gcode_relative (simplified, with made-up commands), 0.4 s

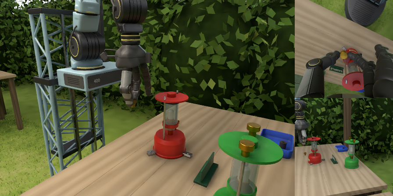R 463 -166 213, 0 0 -100, -31 95 0, 20, tips 0 -23 175, 30 99 175, 0 20 178, -30 95 176. Camera 876 -686 426, -53 79 -31, 83 56 0

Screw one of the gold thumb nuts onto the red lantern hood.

G91 G1 X45.8 Y22.3 Z67.0 A-0.2 B0.2 C-28.1 S4.7
